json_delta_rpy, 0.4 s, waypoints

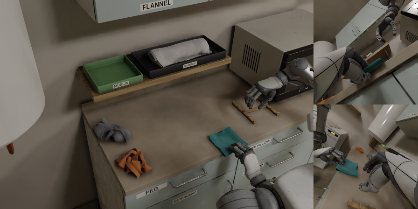R 673 -136 124, -2 37 -93, -6 93 37, 44, tips 14 21 135, 25 81 135, 7 81 136, -12 82 132. L 553 -2 3, 93 30 -23, -22 -7 -97, 7, tips 17 -39 134, 25 -62 135, 7 -62 135, -11 -61 132. Base. Camera -330 543 996, 78 -18 -61, -23 -97 -1

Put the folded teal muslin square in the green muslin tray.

{"right": {"position": {"x": -0.4, "y": 0.1, "z": 0.1}, "rotation": {"roll": -0.4, "pitch": 0.0, "yaw": -0.3}, "thumb": {"thumb_x": 0.1, "thumb_y": -0.3, "thumb_z": 0.0}, "index": {"index_x": 0.0, "index_y": 0.1, "index_z": 0.0}, "middle": {"middle_x": -0.1, "middle_y": -0.9, "middle_z": -0.1}, "ring": {"ring_x": 0.1, "ring_y": -1.7, "ring_z": 0.0}}, "left": {"position": {"x": -0.3, "y": -1.0, "z": 0.5}, "grip": 0.00, "thumb": {"thumb_x": 1.7, "thumb_y": -16.8, "thumb_z": -6.0}, "index": {"index_x": -1.9, "index_y": 9.8, "index_z": -3.3}, "middle": {"middle_x": -0.5, "middle_y": 7.3, "middle_z": -2.2}, "ring": {"ring_x": 0.0, "ring_y": 5.2, "ring_z": -0.1}}, "base": {"forward": 0.6, "left": 0.0, "turn_left": 0.0}}
